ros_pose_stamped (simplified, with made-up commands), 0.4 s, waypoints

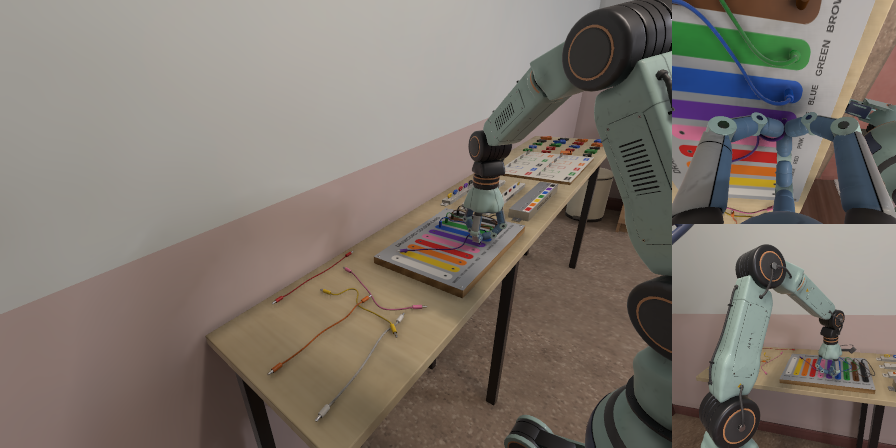R 365 -235 38, 0 0 -100, -92 40 0, 3, tips 0 -9 132, 8 5 132, -9 5 132. Base. Camera 53 584 495, 66 -62 -42, -72 -69 -9
pose: {position: {x: 0.3650, y: -0.2349, z: 0.0383}, orientation: {x: -0.547, y: 0.837, z: 0.001, w: 0.002}}
gripper: {position: 0.0034}
thumb: {thumb_x: 0.0000, thumb_y: -0.0094, thumb_z: 0.1320}
index: {index_x: 0.0082, index_y: 0.0053, index_z: 0.1324}
middle: {middle_x: -0.0085, middle_y: 0.0052, middle_z: 0.1323}
base: {forward: 0.0000, left: 0.0000, turn_left: 0.000}

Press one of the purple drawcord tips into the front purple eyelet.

pose: {position: {x: 0.3647, y: -0.2348, z: 0.0274}, orientation: {x: -0.547, y: 0.837, z: 0.002, w: 0.002}}
gripper: {position: 0.0133}
thumb: {thumb_x: 0.0000, thumb_y: 0.0091, thumb_z: 0.1171}
index: {index_x: -0.0168, index_y: -0.0090, index_z: 0.1075}
middle: {middle_x: 0.0145, middle_y: -0.0082, middle_z: 0.1083}
base: {forward: -0.0001, left: 0.0001, turn_left: 0.000}
